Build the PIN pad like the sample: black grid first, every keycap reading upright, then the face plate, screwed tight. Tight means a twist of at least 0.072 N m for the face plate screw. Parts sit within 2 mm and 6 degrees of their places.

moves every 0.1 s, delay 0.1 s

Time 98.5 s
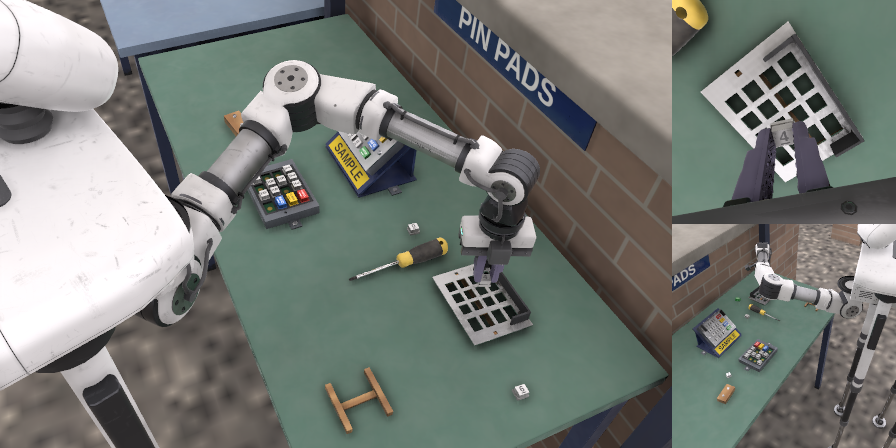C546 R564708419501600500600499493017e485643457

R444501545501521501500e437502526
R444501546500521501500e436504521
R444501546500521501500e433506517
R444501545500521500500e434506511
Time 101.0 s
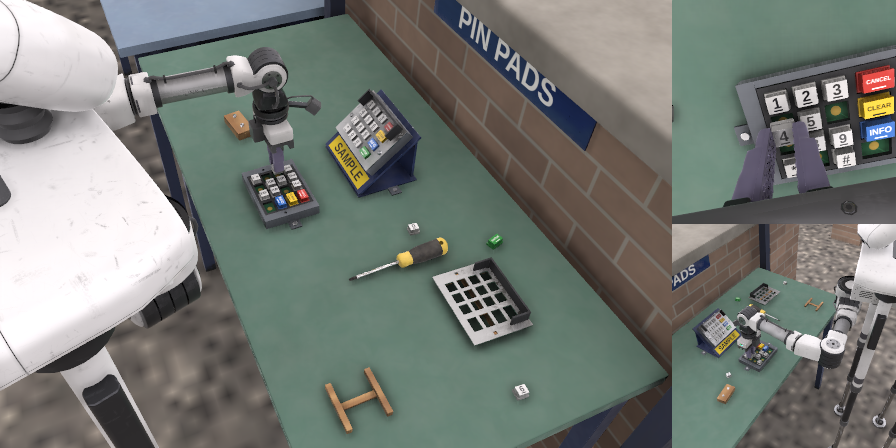C546 R471715495500600500540500408017e388659457

R500504500
hold
hold
hold
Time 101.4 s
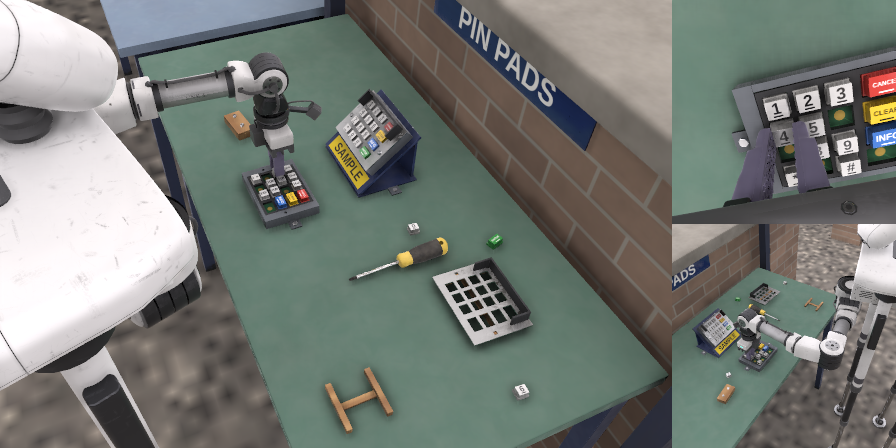C546 R471718495500600500540500408017e388660458

R500500500500500500510
R500500500500500500507
hold
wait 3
R500496500
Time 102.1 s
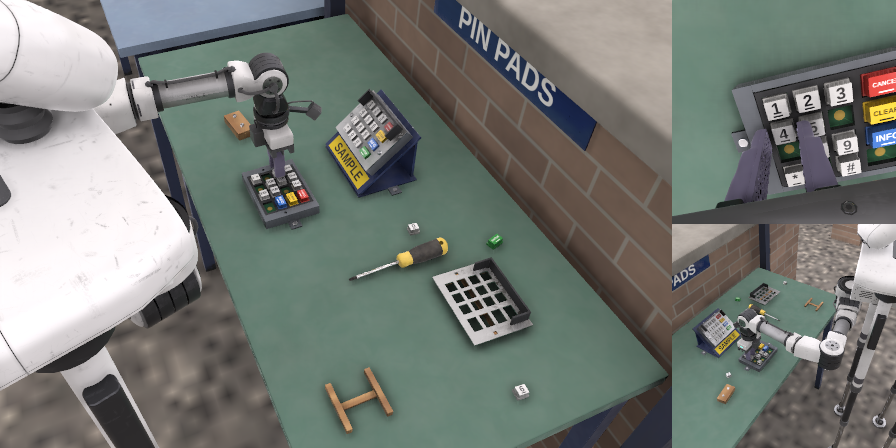C546 R471718495500600500540500408024e388660458

R500490500
R507486498
R520486492500499500500
R538489485e527489515
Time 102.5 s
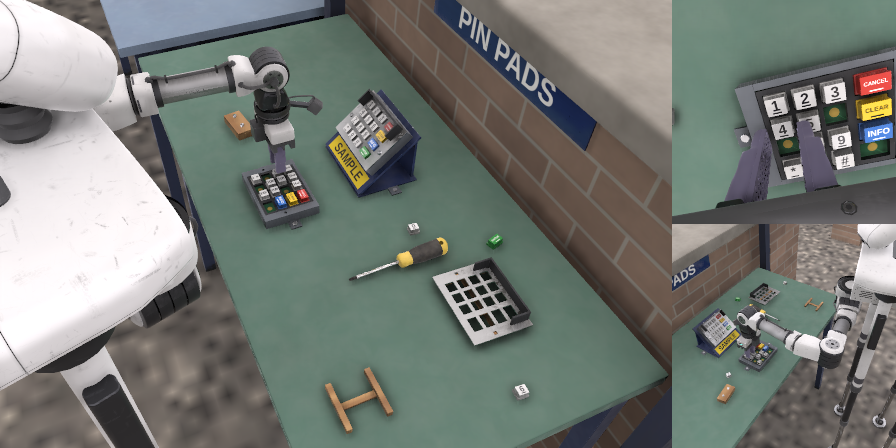C546 R472714494500600500540500408024e389659458

R552493479500497500500e538490520
R561497476500496500500e546492522
R564499474499495500500e552497522
R564500474499495500500e554496519
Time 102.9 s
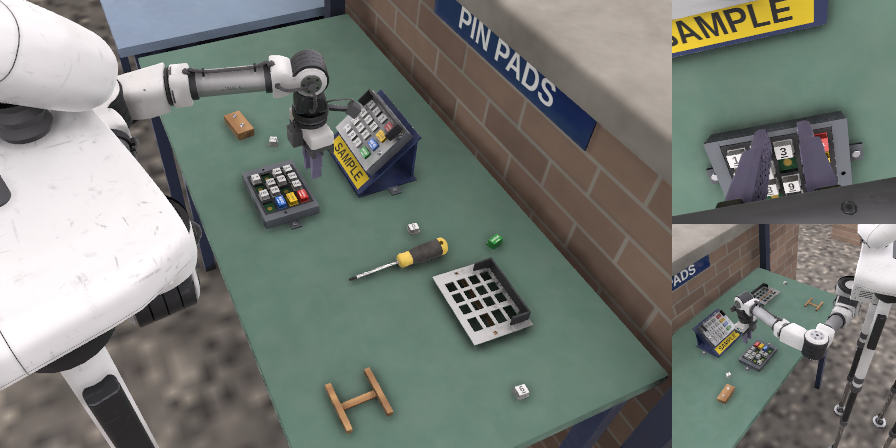C546 R493711486500600500544500410024e402655465

R564500474500495500500e557497516
R564500475500495500500e559497512
R564500474500495499500e561497508
R564500475500495499500
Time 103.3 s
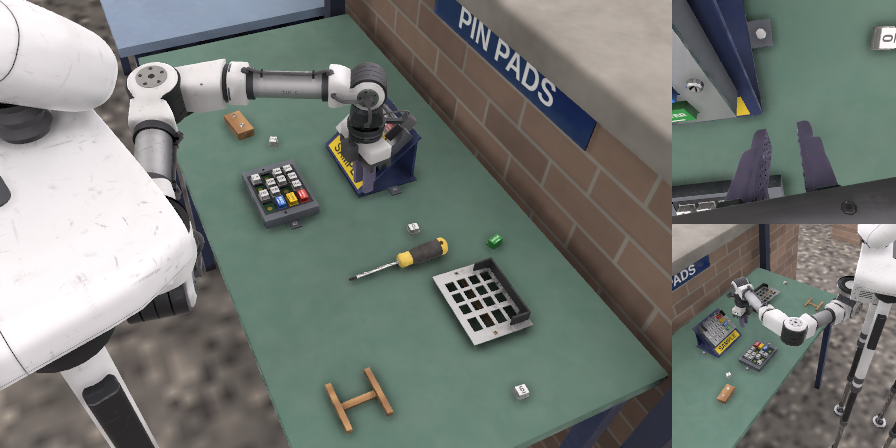C546 R519711476499600499550500413024e425654471

R564499474500495499500
R564499474500495500500
R564500475500495500500e564498490
R564500475500496499500
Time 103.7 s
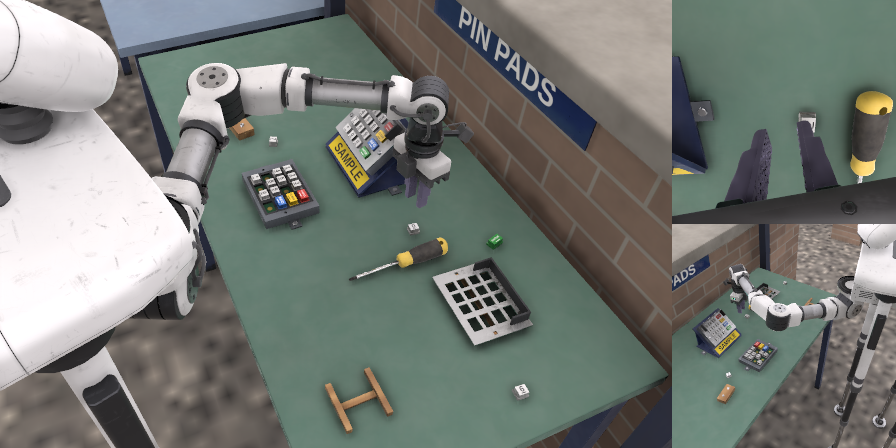C546 R544711465499600499556500417024e451654472

R564499475501496499500
R562503475501496499500
R560509477500496499500e558506474
R547516483500497499500
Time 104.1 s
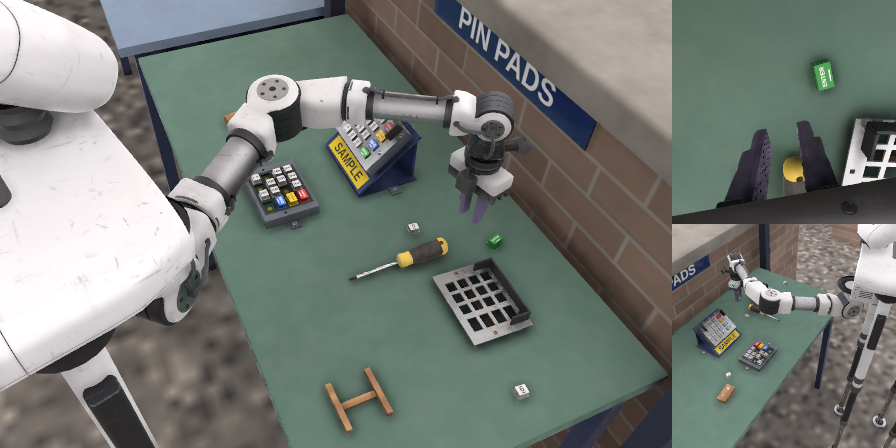C546 R569712455500600500561500421024e476655464

R529520490
R511519497
R503511500
hold
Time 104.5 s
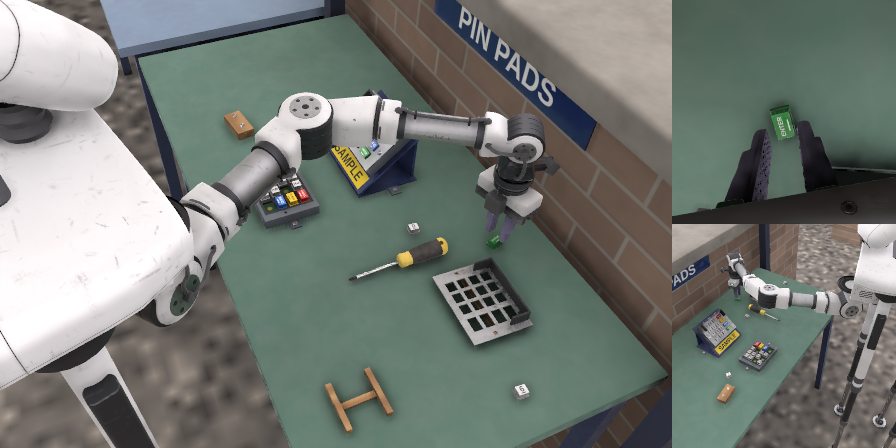C546 R580719451500600500562500422024e489659458

hold
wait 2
R500504500500498500500
R501508500500496500500
R501511500
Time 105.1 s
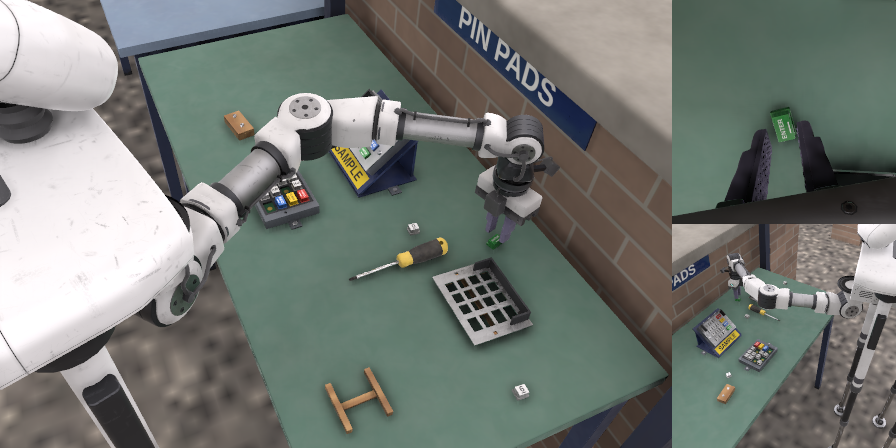C546 R580720451500600500563500422024e489659458

R500510501
R500506500
R500502500
hold
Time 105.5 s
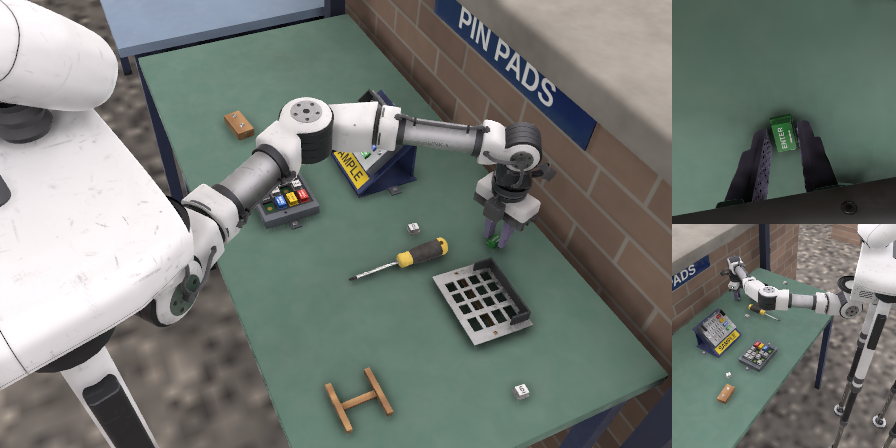C546 R580724451500600500565500424024e489661458

hold
R500500501500500500486
hold
R500500500
hold
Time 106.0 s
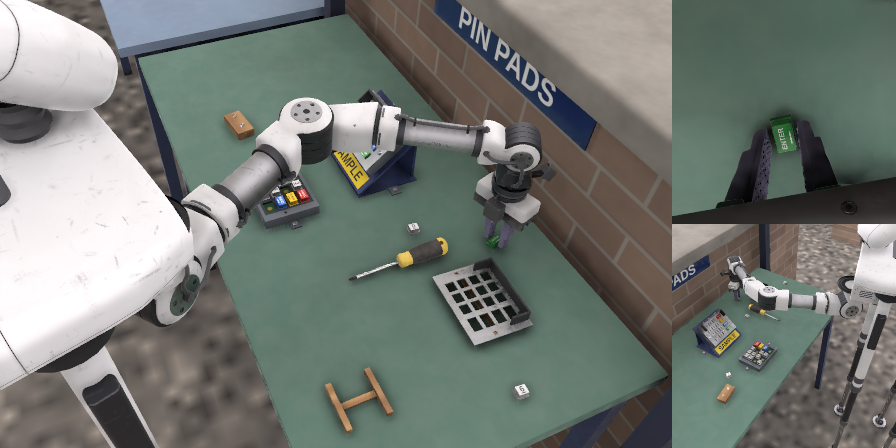C546 R580724451500600500565500424024e489661458

hold
hold
R499496500
R499487500500500500495
R489478502500504500504e490484505
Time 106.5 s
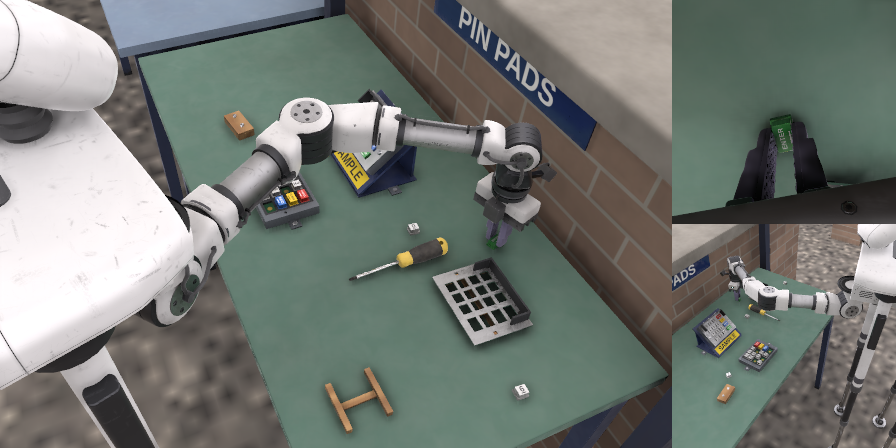C546 R580723451500600500565500424015e489661458

R472471505500510500500
R452475508500519501500
R438484510500528501500
R431494511500535501500e435496525
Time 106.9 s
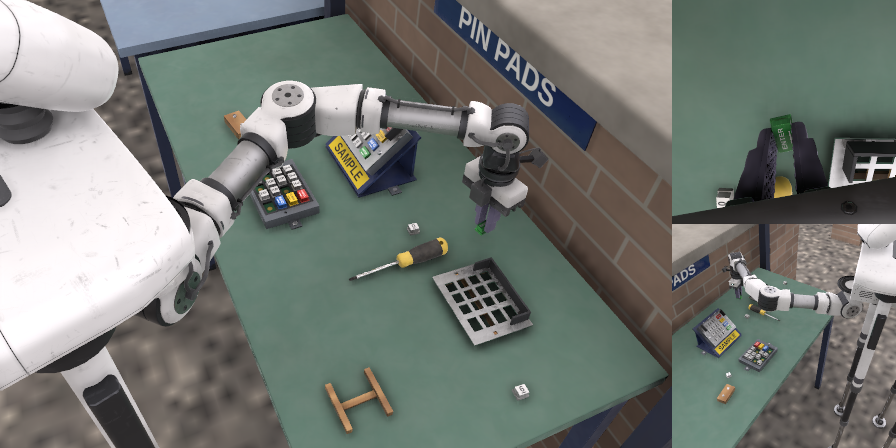C546 R570713453501600500555500416015e480655463

R428499511500538501500e431499521
R428500511500539501500e431500515
R428500511500539501500e430504510
R428500512500539501500e428506505
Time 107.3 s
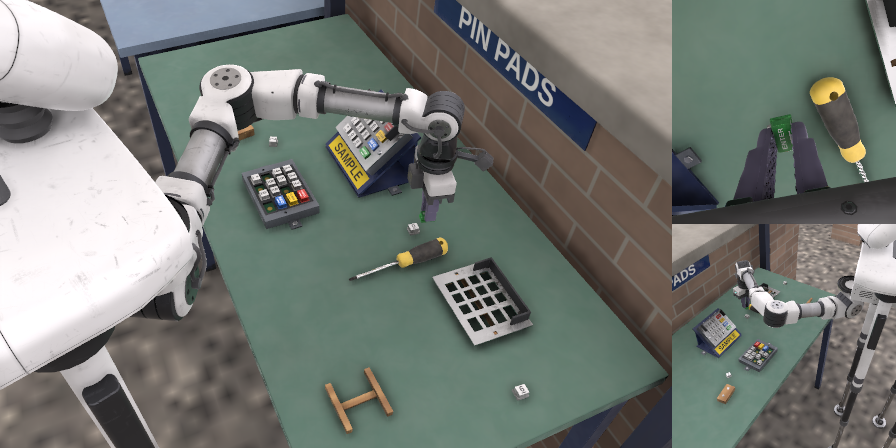C546 R543711458501600501508501400015e453654471

R428499512500538501500e429506499
R429500512500538501500e430506493
R429500511500539501500e428507487
R429499511499539501500e429509482
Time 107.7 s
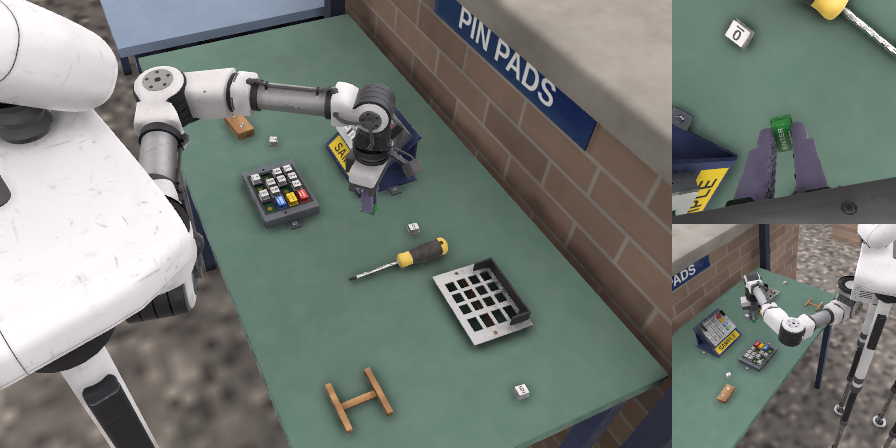C546 R515711463500600501457501410015e424656472

R429499512500539500500e431512476
R430500512500535500500e434514471
R431501512500529500500e436512465
R443504509500520501500
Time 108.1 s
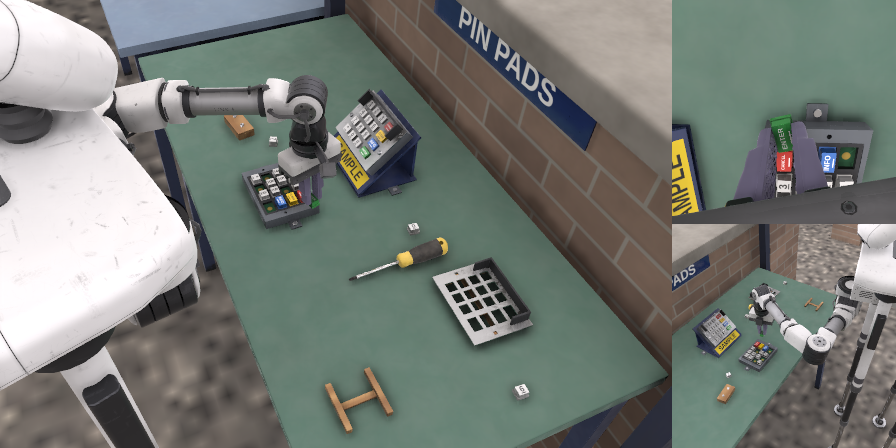C546 R487711467501600500418501443015e396661463

R460508507500511501500
R478508504
R491505502
hold
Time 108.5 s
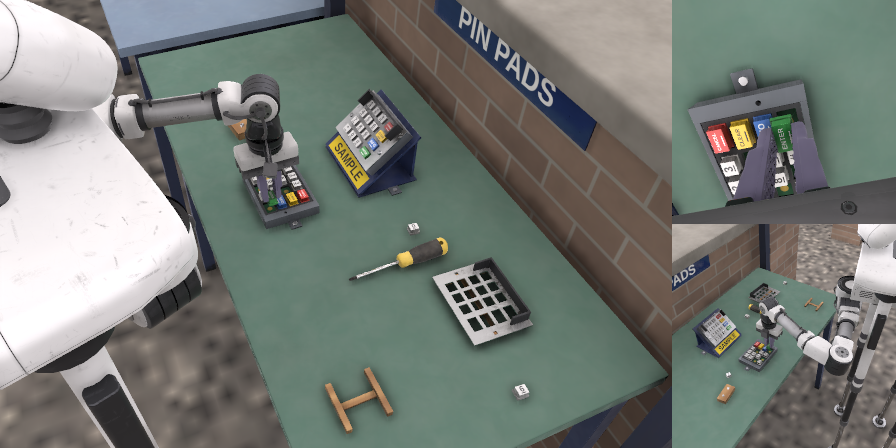C546 R469713470500600500409500459015e381665452

R500500500500500500500
hold
R500500500
R501501500
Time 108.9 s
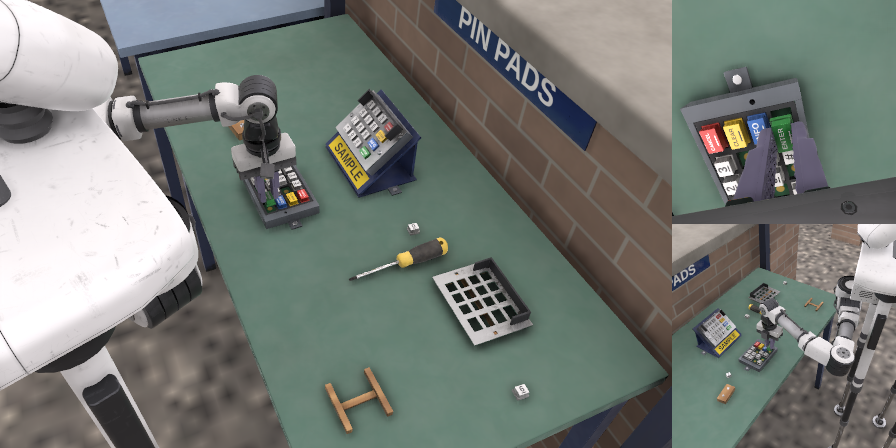C546 R468713470500600500409500459015e380665452

R500506501
R499511501
R499512501
R500508500
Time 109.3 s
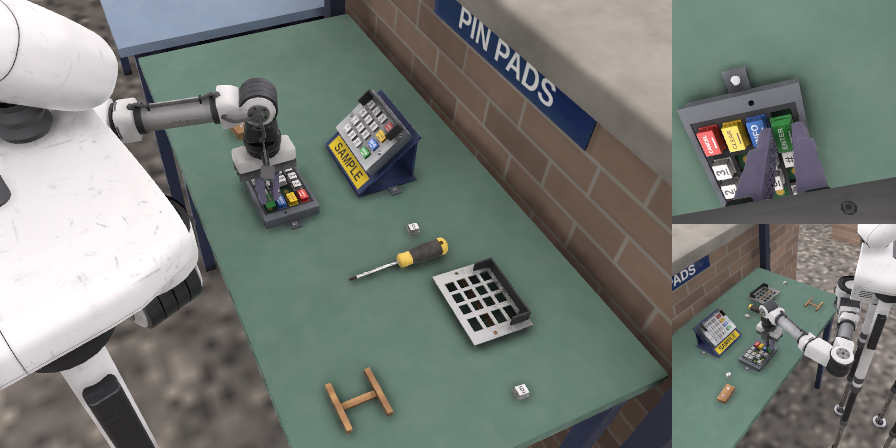C546 R468715471500600500409500459015e380666452

R500504500
hold
hold
hold
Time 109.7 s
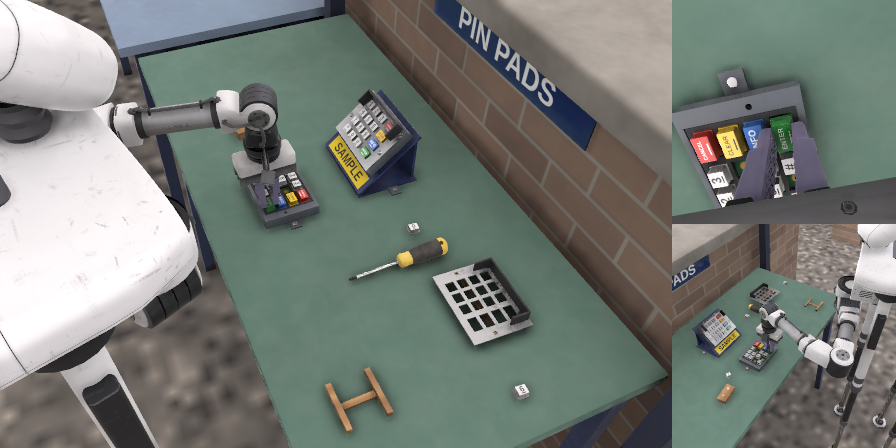C546 R468717471500600500409500459015e380667452

hold
hold
R500500500500500500510
R500500500500500500509
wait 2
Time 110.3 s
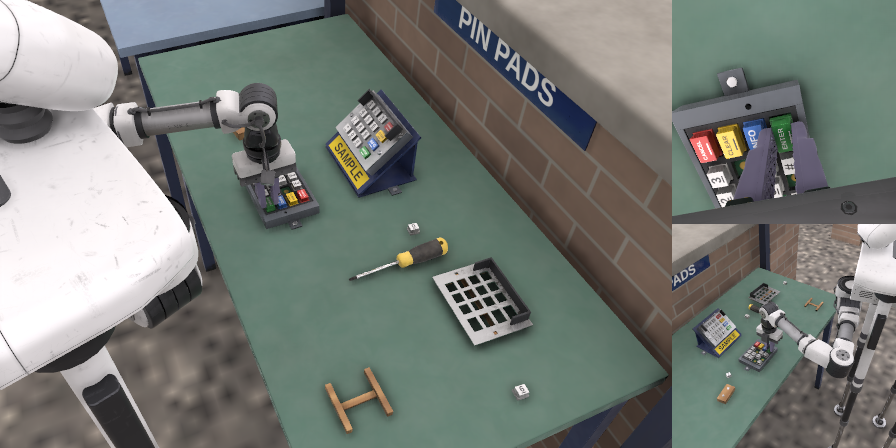C546 R468717471500600500409500459019e380667452

hold
hold
R500497500
R501491500
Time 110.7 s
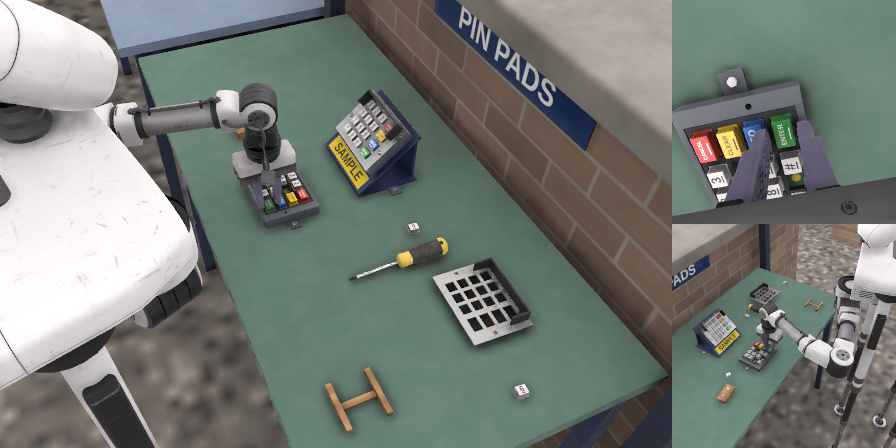C546 R468717471500600500409500459024e380667452

R508487493500499500500
R519489482500498500500e514489511
R532493470500494500500e526489519
R542497461500489500500e537489525
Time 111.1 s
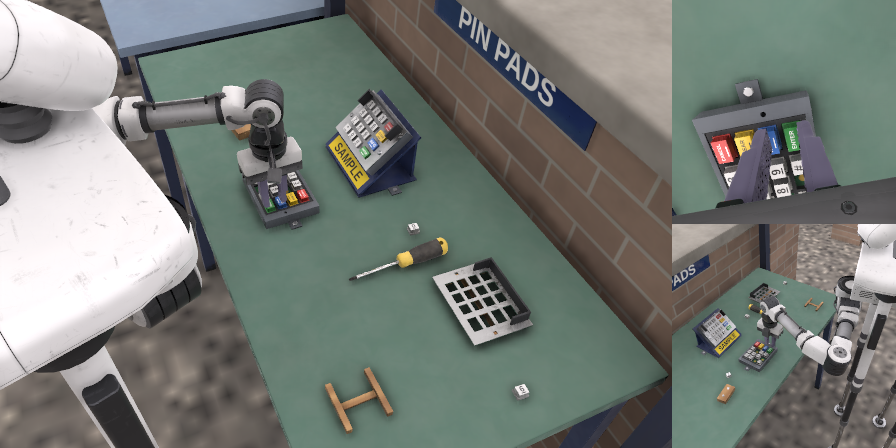C546 R473713466500600500409500458024e383665454

R548500455499484500500e549491529
R550501453499480500500e556489529
R550501454499478500500e562486526
R549502454500477500500
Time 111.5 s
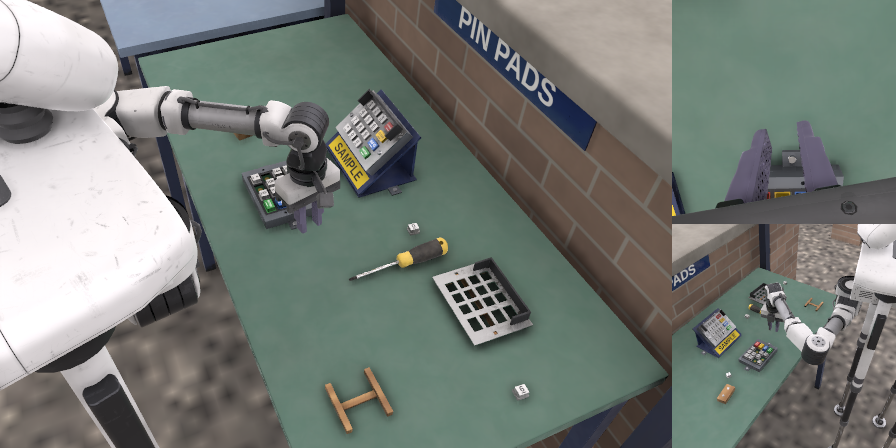C546 R492713449500600500422500438024e400660465

R550501454500476500500
R550501454500476500500
R550501454499477500500e575489506
R550501454499477500500e574489500
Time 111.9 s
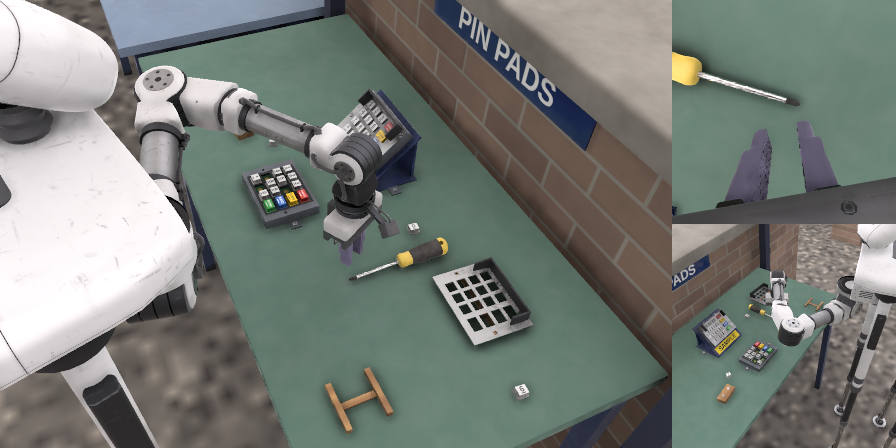C546 R512713430500600501445500416024e428656472

R550500455500477500500e575490493
R550501454500476500500e572492488
R550501454500477499500e570494482
R550500454500477499500e567495477
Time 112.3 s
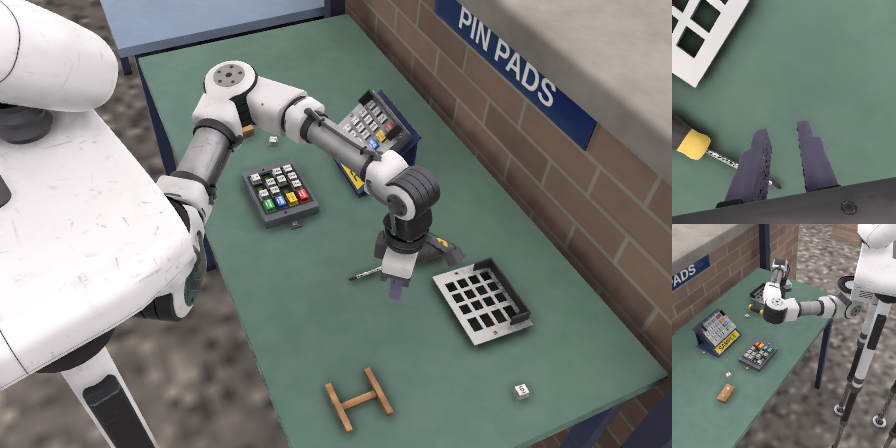C546 R532714412499600500474500403024e459652470

R550500455500477499500e564496472
R551500455499477499500e560498468
R551501455499477499500e556497464
R551500454500478500500
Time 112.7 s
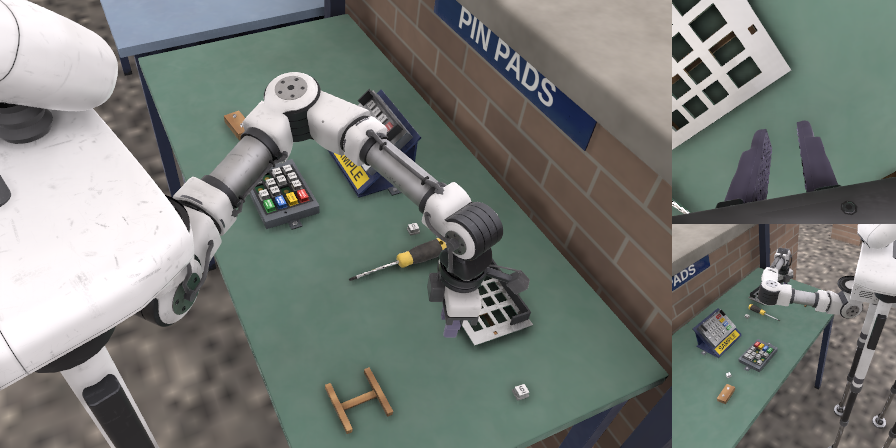C546 R552714393500600500505500400024e485650459

R550501455500480500500
R548504457500485499500e545507457
R539509466500491499500e534506463
R526513477500496499500
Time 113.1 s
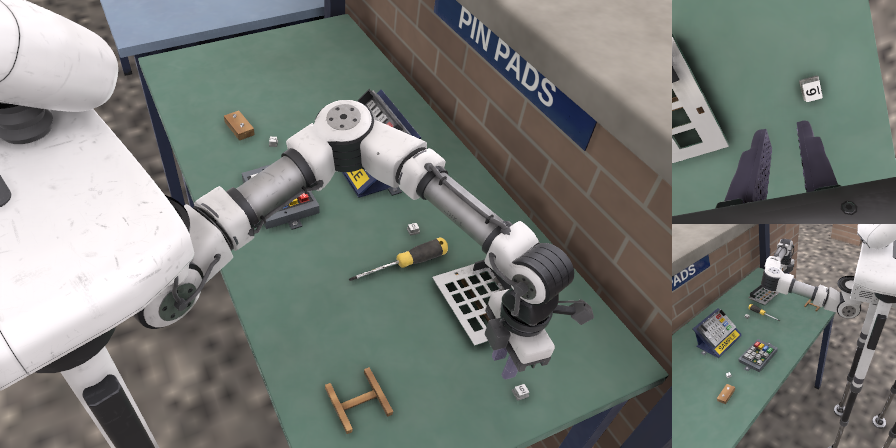C546 R571715375499600500529501404024e506651442

R514513489
hold
R501502500
hold
